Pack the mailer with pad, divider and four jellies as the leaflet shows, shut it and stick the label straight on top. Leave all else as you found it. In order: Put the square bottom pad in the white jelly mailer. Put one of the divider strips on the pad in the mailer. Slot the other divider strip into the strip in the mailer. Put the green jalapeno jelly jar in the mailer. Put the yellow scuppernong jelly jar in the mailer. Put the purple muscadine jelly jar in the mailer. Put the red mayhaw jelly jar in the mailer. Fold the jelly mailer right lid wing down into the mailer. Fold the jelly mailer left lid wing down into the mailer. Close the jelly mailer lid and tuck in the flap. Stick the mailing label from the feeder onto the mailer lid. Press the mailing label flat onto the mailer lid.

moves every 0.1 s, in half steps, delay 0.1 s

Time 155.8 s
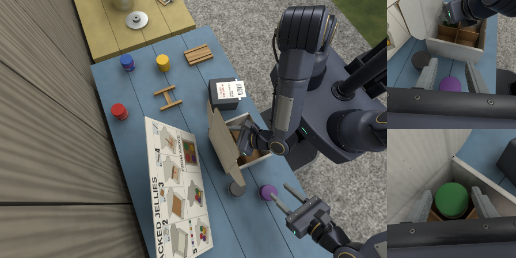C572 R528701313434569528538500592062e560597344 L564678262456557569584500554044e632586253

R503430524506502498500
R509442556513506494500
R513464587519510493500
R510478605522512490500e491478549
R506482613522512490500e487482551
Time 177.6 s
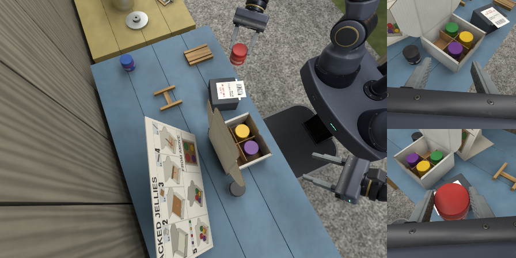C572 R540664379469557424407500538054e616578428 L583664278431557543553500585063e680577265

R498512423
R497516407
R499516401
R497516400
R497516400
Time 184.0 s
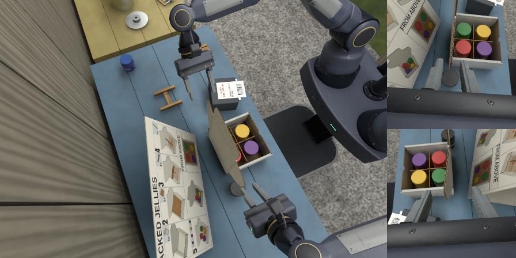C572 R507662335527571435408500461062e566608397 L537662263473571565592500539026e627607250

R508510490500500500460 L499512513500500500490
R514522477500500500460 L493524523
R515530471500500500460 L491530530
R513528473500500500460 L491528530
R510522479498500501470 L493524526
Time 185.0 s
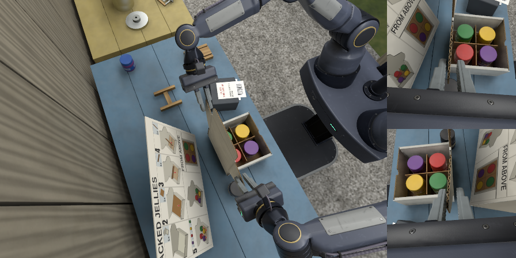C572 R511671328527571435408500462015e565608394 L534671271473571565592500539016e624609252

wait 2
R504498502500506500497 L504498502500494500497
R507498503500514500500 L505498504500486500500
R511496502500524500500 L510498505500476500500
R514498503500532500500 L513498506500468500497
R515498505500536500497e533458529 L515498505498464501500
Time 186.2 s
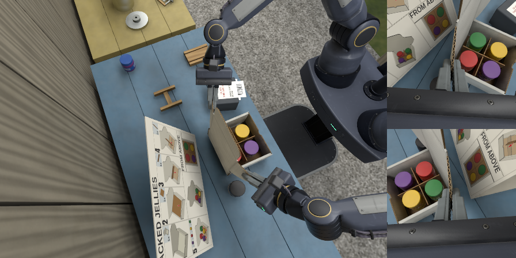C572 R515671328494571430400500509002e581590403 L538671274446571545564500577003e640591256

R513498499500536500500 L509498511500462500500
R515498498500536500507 L508498512500462500500
R515498498500536500500 L508498512500464500500
R514498496500536500500 L506498513500464500500
R514498496500536500500 L504498514500464500500
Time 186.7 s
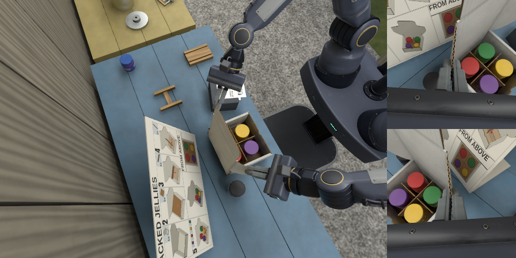C572 R519671327470571436409500542002e590583402 L540671277433570524534500594002e644583266

R515498493500536500500 L504500514500462500500
R513500491500536500500 L502500515500462500500
R513500491500536500500 L501500513500464500500
R512500490500536500500 L501500513500464500500
R512500490500536500500 L501502513500464500500
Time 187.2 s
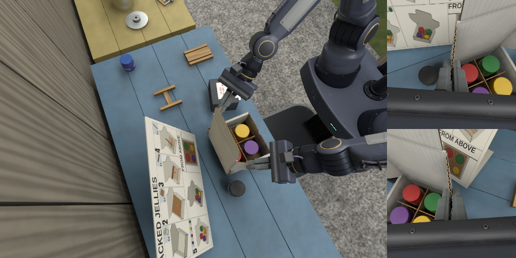C572 R522671325450570450429500571002e599577389 L541671281429570500499500600002e641577289

R511502488502538499500 L500502514499462498500
R509502487502538499500 L499502513501462497500
R509502487500536500500 L498502511500466500500
R510502489500532500500 L499502513500468500500e485550643
R519506497498522504500 L511506514498476504500e496542609
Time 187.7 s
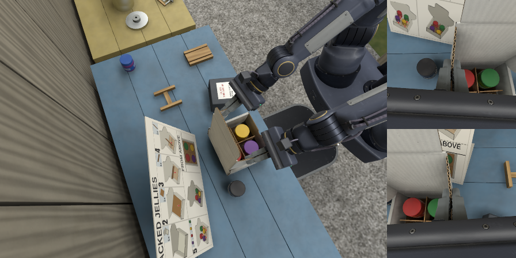C572 R524671323436571469457500590002e618578360 L540671284433570476466500594002e636583326

R530514507496512509500 L524514515496488509500e509514547
R544530517495504510500 L541530516496498512500e512474456
R553542523496498512500 L554544518494502513507e507460391
R550550523495496515500e428506558 L553552516494502513500e486478381
R545556521495496515507e423522528 L547558515495502510500e464504407
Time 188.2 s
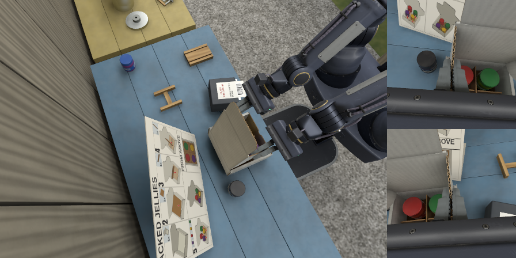C572 R534676326426561470463501593003e609576372 L549676289426560468460499591003e638579314

R538562518495498515500e419536500 L539562513493502512500e444526438
R531564516494500513500e416550480 L534564512494502513500e430542462
R523556509495500510500e423554476 L524558508496500512500e431546473
R516544506495500508500e437550479 L516546506498500508500e442544480
R509526504498500504500e463532490 L509526504500500504500e468526487
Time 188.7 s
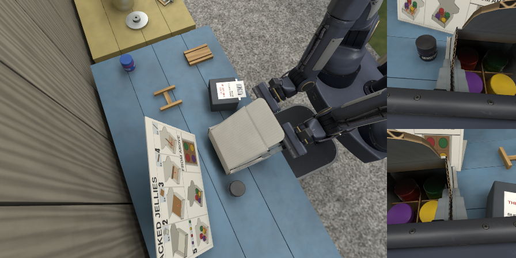C572 R542690330419548466461500592003e590588368 L558690292419547466461500592003e622588304

L504512502e488510493
Le498502494
hold
hold
hold
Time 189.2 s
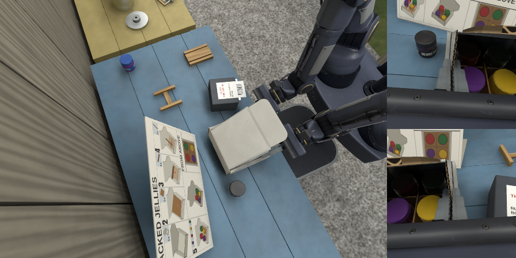C572 R543693330418546466461500592002e588589368 L558693292418546466461500592003e621589303

R500502500499500498511 L501502502502500499511
hold
R500500500
hold
hold
hold
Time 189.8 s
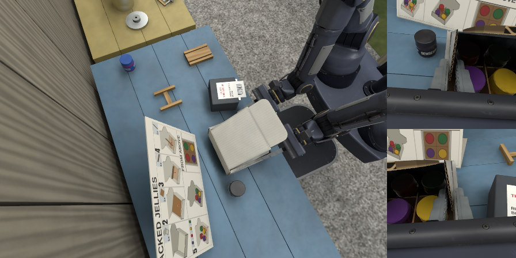C572 R542693330419547465461501592013e588589368 L558693292418546466461499592014e621589303

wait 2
Re490504506
Re474510526
Re462518541
R501500502e459522547
Re462524548
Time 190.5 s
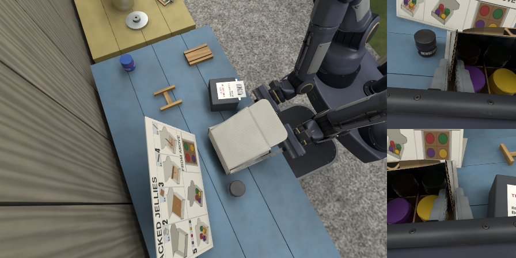C572 R542693330419547466462501592013e581592376 L558693292418546466461499592014e621589303

Re462526548 L502498499
Re464530547
R509494504e470524543 L508494502
R529482512e493502530 L528484511e515488479
R546462516499496498500 L543476520501502497500e524480459
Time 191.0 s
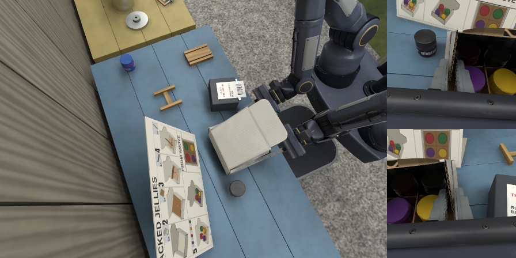C572 R544692330419547466462501592013e574597387 L559692293418546466461499592014e622588301

R550438511496488493500 L538482523506506491500e530478455
R543418504493480485500e595420603 L522490526511510488500e535476461
R535408499490474480500 L511500529517516482500e538478464
R531400497489470479500 L504504533519520478500e540478462
R532396494489468479500 L503504531521520477500
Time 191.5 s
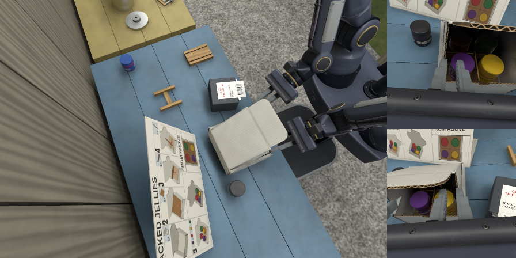C572 R555673332431553450448512585013e603578412 L566690300422558479470494595014e632582291

R529406493489472479500 L504504528519520478500
R519434493492480484500 L503502519515516486500
R507462493497486488500 L500502512511510491500
R503476493498490489500 L501502509507508493500
R504470491496490493500 L504500510506510494500
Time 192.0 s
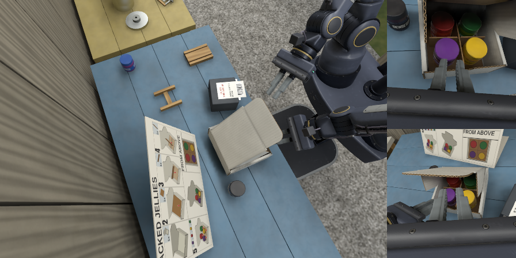C572 R560655331451558435435526572013e625573420 L566691306430571498482484597014e637580284

R506468487494490494500 L504500510506510494500
R502468477491486489500 L502502511509514492500
R490468462488482481500 L501502513513524491500e507514441
R476472440487478475500e419516495 L502502506514530496500e511526413
R462486422484478472500 L502502496511534502500
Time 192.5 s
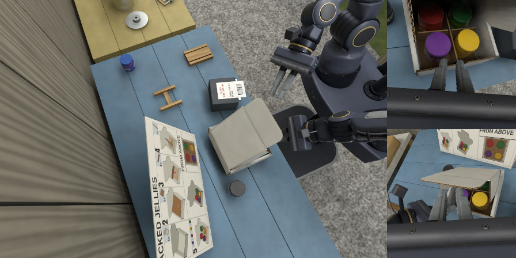C572 R558647324467558425431539561013e618575420 L566691309436575515496477597014e639583272

R459500424484482472500 L502502492508536509500
R471508433488484477500 L502500485506536513500
R491514456492488484500 L503498479505534518500
R513522482495494492500 L502498477504532521500
R522522500 L502498477504532521500
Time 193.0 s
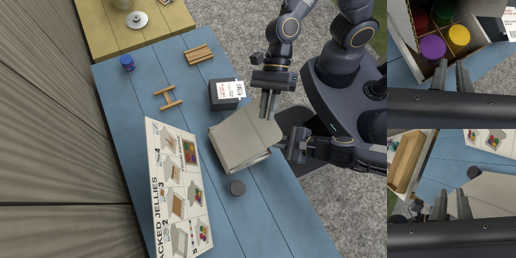C572 R551649307491554416433559545013e595583416 L566692305437567540530473592014e647599243

R515510505 L502498477504532521500
L503498475504532521500
L503500475501530521500
L503500475501530521500
L502500477504532521500
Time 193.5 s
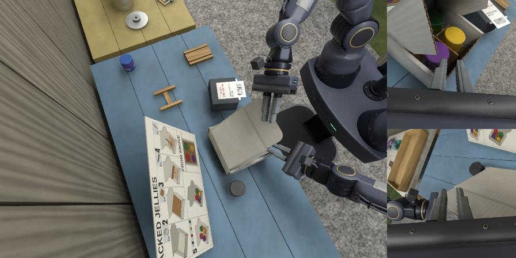C572 R553651308491554416433560545013e595583416 L567692298440554559560480578014e660626223

L504500476504532521500
L505500475503532519500
L505500478503532519500
L503500479503530519500
L501504490501526516500e497568499
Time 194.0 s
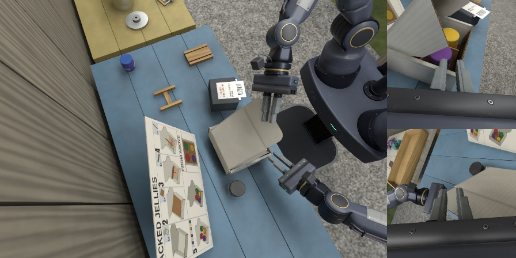C572 R553651308491554416433559545013e595583416 L568692291452541577583492556014e667651217

L495514510500518512500e479550504
L485524529502510506500e467536507
L480528543
L480528546
L483520540498500501500
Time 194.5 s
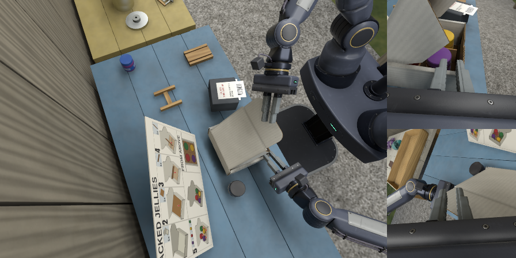C572 R553651308491554416433559545013e595583416 L564698297459537583589498545014e658661219

L488510529
L495504515
hold
hold
hold
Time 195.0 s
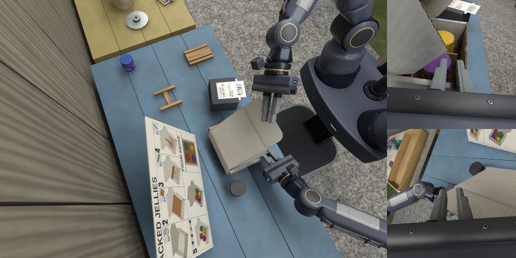C572 R553651308491554416433559545013e595583416 L562700302458538583589499545014e655661220

hold
hold
R502500503
hold
R501500502
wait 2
R514506507500498500500
R527514513499498503500 L501498502
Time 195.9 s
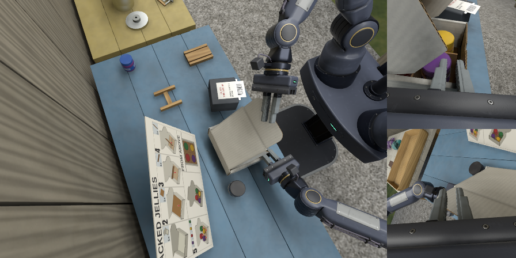C572 R554652308492554416433559544013e595583417 L562700302458538583589499545014e655661220

R536524515495498508500
R540534517493500514500
R540544517491500520500
R537544517490500525500 L501498502
R527542513488500526500e416638580
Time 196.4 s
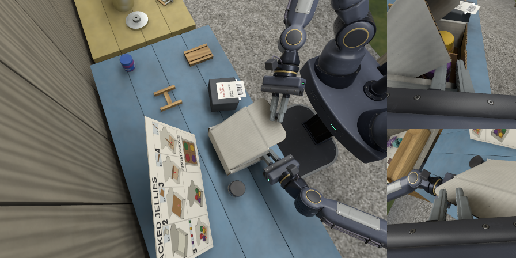C572 R564662312485547413424551541013e585598432 L562700302458538583589499545013e655661220

R518536510487498527500e428642558
R512538507486498530500e438648544
R507538503488500529500e451646527
R500540500488500529500e464640518 L501496502
R496540498488500529500e478634510 L501496502501500502500
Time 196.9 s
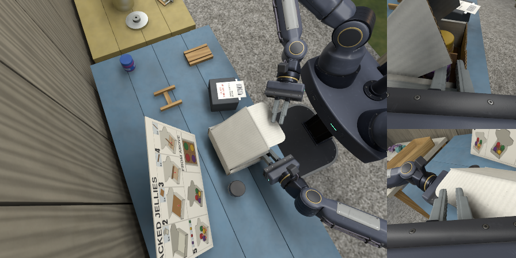C572 R566671313474529408412533535013e570637443 L562700302458538583589499545014e655661220

R491540496489500528500e490628506
R487538494489500528500e502622503
R480536491488500529500
R477532491489500528500 L501498502
R475528487489500528500
